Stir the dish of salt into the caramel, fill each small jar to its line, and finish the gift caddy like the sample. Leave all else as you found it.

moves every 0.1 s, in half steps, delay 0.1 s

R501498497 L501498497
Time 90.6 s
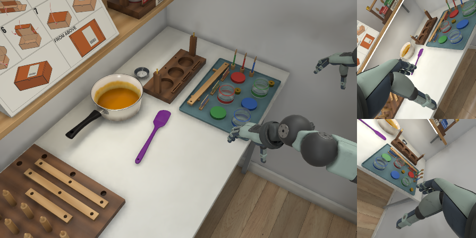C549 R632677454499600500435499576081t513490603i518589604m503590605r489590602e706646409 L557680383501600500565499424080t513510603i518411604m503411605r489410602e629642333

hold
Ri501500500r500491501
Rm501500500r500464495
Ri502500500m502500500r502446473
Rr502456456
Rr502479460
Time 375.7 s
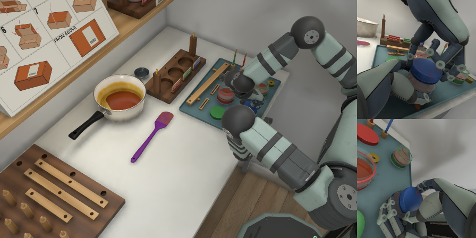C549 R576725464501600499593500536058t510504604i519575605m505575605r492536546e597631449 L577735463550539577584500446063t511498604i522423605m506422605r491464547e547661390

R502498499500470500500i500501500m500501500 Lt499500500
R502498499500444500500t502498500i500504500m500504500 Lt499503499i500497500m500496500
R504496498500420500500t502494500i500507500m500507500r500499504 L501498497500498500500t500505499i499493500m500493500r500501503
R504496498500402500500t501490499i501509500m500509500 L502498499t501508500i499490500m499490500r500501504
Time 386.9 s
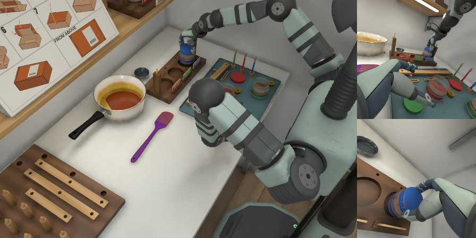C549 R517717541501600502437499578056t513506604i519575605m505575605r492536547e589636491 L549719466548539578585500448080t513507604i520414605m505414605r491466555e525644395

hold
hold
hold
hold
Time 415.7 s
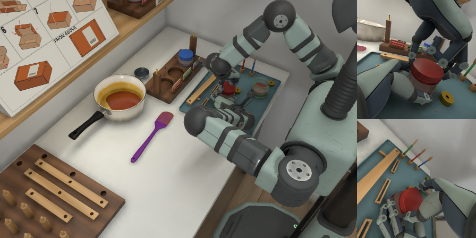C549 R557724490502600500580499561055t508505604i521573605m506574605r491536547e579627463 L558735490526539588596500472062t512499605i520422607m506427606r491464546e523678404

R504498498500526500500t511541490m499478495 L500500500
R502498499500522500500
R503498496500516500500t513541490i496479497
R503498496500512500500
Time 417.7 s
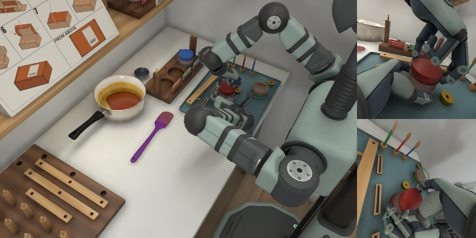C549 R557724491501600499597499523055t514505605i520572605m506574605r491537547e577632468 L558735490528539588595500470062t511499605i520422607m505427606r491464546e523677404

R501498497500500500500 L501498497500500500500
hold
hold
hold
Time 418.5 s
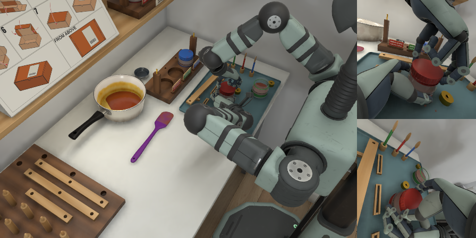C549 R557724491501600499597499524055t516505605i519572605m505573605r491537547e577632468 L558734490529539587595499468062t510499605i520422607m506427606r491464546e523675404

Rt501504500i500498500m500498500 Lt500496501i500501501m500502500
R502500499500502500500t500499500i500501500m500501500 Lt500501500i500499500m500499500
hold
R503498496500492500500t501499500i499500500 Lt500499500i500498500m500499500
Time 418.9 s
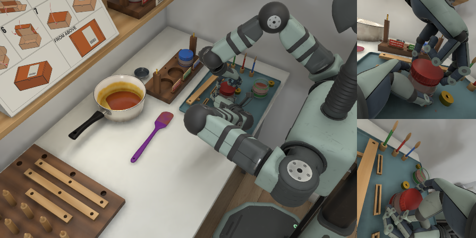C549 R557724491501600499597499524058t515504605i520574605m505575605r491537547e577632468 L558734490529539587595499469065t510502605i520422607m506426606r491464546e523676404

R503498496500468500500i499501500m500501500 Lt500500501m500499500
R503498496500440500500t501497500i499504500m500504500 Lt500503500m500496500
R503500496500412500500t499493499i500508500m500507500r500498503 Lt500503500
R503498496500396500500t498492499i501509500m500508500r500499504
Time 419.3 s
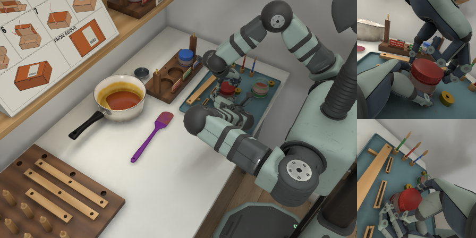C549 R557724491502600499585499553064t516501605i519577605m505578605r491537547e578629465 L558735490528539588595499470070t510505605i520421607m506423606r491464546e523676404

R503498496500390500500t497496500i501505500m500505500r500499504
R504500498501388502500t498500500i501500500m500501500r500499505
R504500498501388502500i500497500m500498500 L502498499t500499500
R502500499498388501500i500498500r500499504
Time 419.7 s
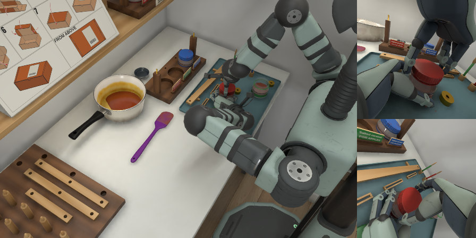C549 R558724490502600501519499598075t513496604i520582605m505583605r491534552e585620458 L558735490528539588595500470072t510506604i520421607m506422606r491464546e523677404

R502500499498388501500t500501500 Li501499500
R502500499500396500500
R503498501501410502500e571494596
R503498501501426502500 Lt501500500i500497499m500499499r500501502
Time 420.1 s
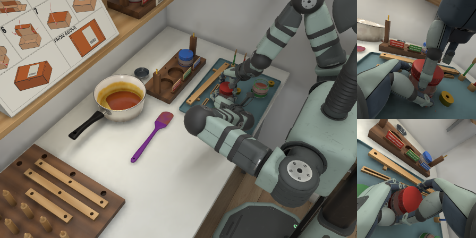C549 R558725490501600501451500587072t513497604i520581605m505582605r491534555e596614466 L558734490528539588595500470071t510505604i520421607m506422606r491464546e523677404

R502500499500438500500 Lt502501500i500494498m499495499r500502505
R500500500500454500500 Li500493498m499493499r500502507
R499498498500476500500 Li500492498r500501505
Li500494498m500497500
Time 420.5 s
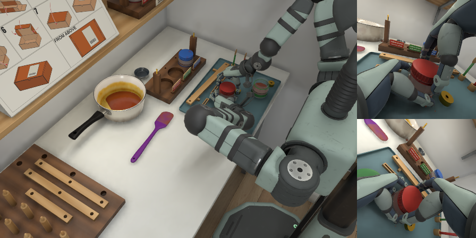C549 R558725491499600501416499555072t513497604i520581605m505582605r491534555e612616485 L558735490528539588595500470076t512506604i520417606m505416605r492466552e523676404

Lt501501500r500500501
Lr500500501
Lr500500502
Li500501500
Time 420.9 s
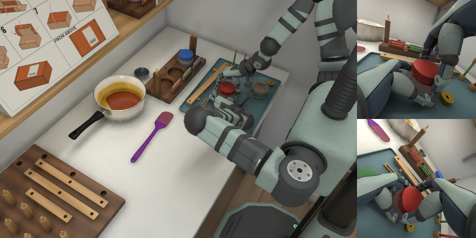C549 R558724490500600502416499554072t513497604i520581605m505582605r491534555e613616486 L558734490528539588595500470080t512507604i520412605m505414605r492466554e523676404

Li500502501
Li500502501
hold
hold
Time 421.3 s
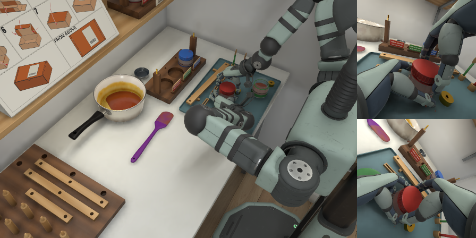C549 R558725490500600501416499554072t513497604i520581605m505582605r491534555e613616486 L558734490528539588595500470080t512507604i520414605m505414605r492466555e523676404

hold
Rt499503500i500499500
Rt499506500i500496500m500496500
Rt500507500i500495500m500495500
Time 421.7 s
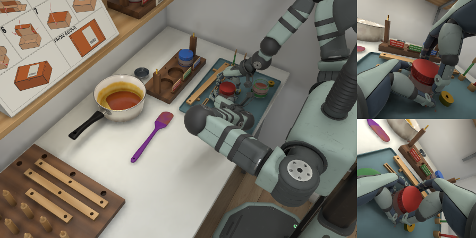C549 R558725490500600501416499554070t513499604i520580605m505582605r491534555e613616486 L558734490528539588595500470080t512507604i520414606m505414605r492466555e523676404

Rt500506500i500495500
Rt500506500i500495500m500495500
Rt500501500i501500500m500495500
Rm500495500
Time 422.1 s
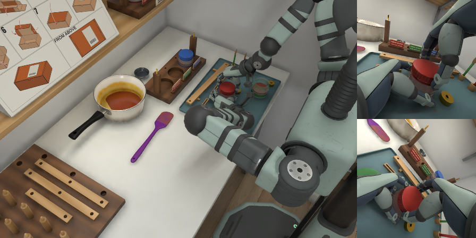C549 R558725490500600501416499554060t513504604i520576605m505576605r491534555e613616486 L558734490528539588595500470080t512507604i520414606m505414605r492466555e523676404

Rt500510500i500495500m500497499
Rt501521499i499489500m500493499r500500498
Rt502532496i499485500m500487498
Rt502531495i499484500m500486498r500500497
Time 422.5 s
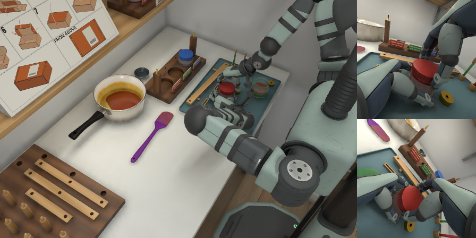C549 R558725490500600501416499554057t512506604i520576605m505575605r491534554e613616486 L558734490528539588595500470080t513507604i520414606m505414605r492466555e523676404

Rt502531494i499483499m500485497
R501498497r500500498 L500498496
R501488497r500500498 L495490478
R501472497m500485498r500500498 L486478453
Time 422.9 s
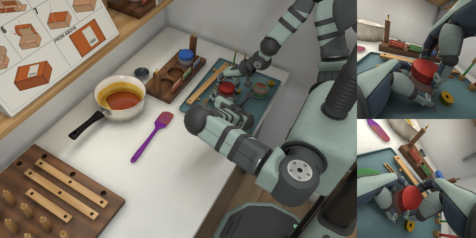C549 R558724490500600501416499554056t512507605i521576605m505575605r491534552e613616486 L558734489528539588595500470080t513507604i520414606m505414605r492466555e523676404

R498452496 L483470439
R495436496t503530494r500501498 L482470437
R485418501500496500500 L488480456
R472404506500494500500
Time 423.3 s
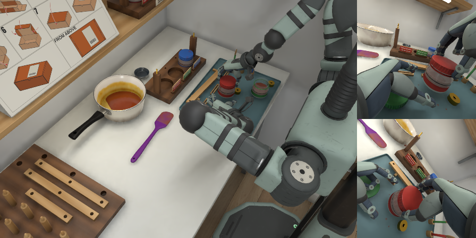C549 R557714490500600501416499554056t512506604i521576605m505574605r491534549e620612482 L554729477527540588595500470080t513507604i520414606m505414605r492466555e519667399

R446414513500492500500i498483499r500501498 L501498497
R420438520500488500500
R404468524500484500500
R393486525501482502500
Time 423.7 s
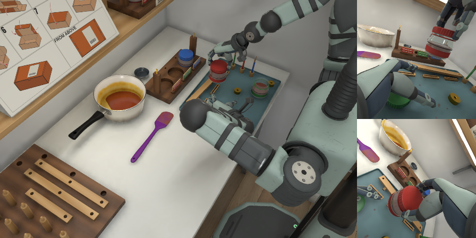C549 R547699493500600501412499548056t512506604i520576605m505574605r491536548e624609478 L555728477528540588595500470080t513507604i520414606m505414605r492466555e519665398

R391496526501482502500
R394498527501482502500 L503498496
R396496526501482502500
R395496524501484502500
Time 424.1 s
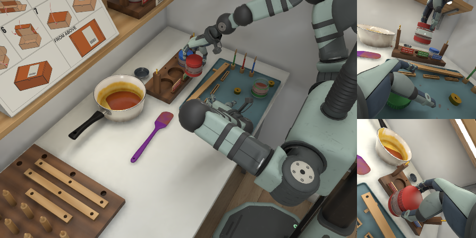C549 R523698499500600501407500536056t512506604i520576605m505574605r491536547e608615481 L554729477528540588595500470080t513507604i520414606m505414605r492466555e519665398

R401516523501484502500
R412540522501486502500
R434560517501490502500
R458572511501494502500
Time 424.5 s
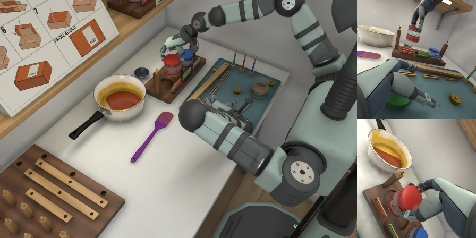C549 R500704505500600501403500523056t512506604i520576605m505574605r491536547e591627483 L554729477528540588595500470080t513507604i520414606m505414605r492466555e519665398

R482560505
R497542499
R504520498
hold
